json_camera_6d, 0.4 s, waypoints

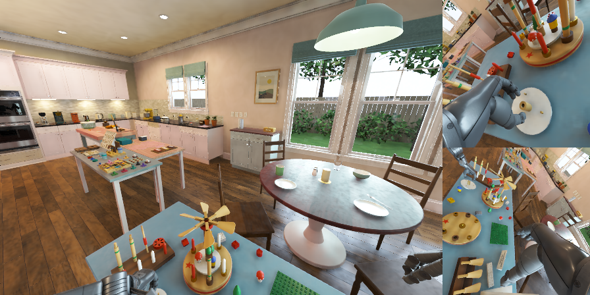R 414 278 274, 0 96 28, -47 -25 85, 96, tips 15 -12 123, 21 106 124, 4 106 125, -13 107 122, -28 104 102. L -274 559 595, 0 96 28, -15 28 -95, 38, tips 15 -20 124, 23 -73 125, 7 -74 125, -10 -40 66, -21 -39 60. Base. Head 7 16. Camera 771, 0 -96 -28
{"right": {"position": [0.414, 0.278, 0.274], "rotation": [-0.882, 0.137, -0.452, -0.472, -0.248, 0.846], "gripper": 0.096, "thumb": [0.015, -0.012, 0.123], "index": [0.021, 0.106, 0.124], "middle": [0.004, 0.106, 0.125], "ring": [-0.013, 0.107, 0.122], "little": [-0.028, 0.104, 0.102]}, "left": {"position": [-0.274, 0.559, 0.595], "rotation": [0.989, 0.042, -0.139, -0.145, 0.279, -0.949], "gripper": 0.038, "thumb": [0.015, -0.020, 0.124], "index": [0.023, -0.073, 0.125], "middle": [0.007, -0.074, 0.125], "ring": [-0.010, -0.040, 0.066], "little": [-0.021, -0.039, 0.060]}, "base": [0.000, 0.000, 0.000], "head": [0.119, 0.283]}

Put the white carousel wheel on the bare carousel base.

{"right": {"position": [0.414, 0.278, 0.274], "rotation": [-0.882, 0.136, -0.452, -0.472, -0.248, 0.846], "gripper": 0.096, "thumb": [0.015, -0.012, 0.123], "index": [0.021, 0.106, 0.124], "middle": [0.004, 0.106, 0.125], "ring": [-0.013, 0.107, 0.122], "little": [-0.028, 0.104, 0.102]}, "left": {"position": [-0.273, 0.592, 0.605], "rotation": [0.989, 0.042, -0.138, -0.145, 0.278, -0.950], "gripper": 0.032, "thumb": [0.015, -0.024, 0.124], "index": [0.023, -0.069, 0.125], "middle": [0.007, -0.070, 0.125], "ring": [-0.010, -0.040, 0.066], "little": [-0.021, -0.039, 0.060]}, "base": [0.000, 0.000, 0.000], "head": [0.119, 0.283]}
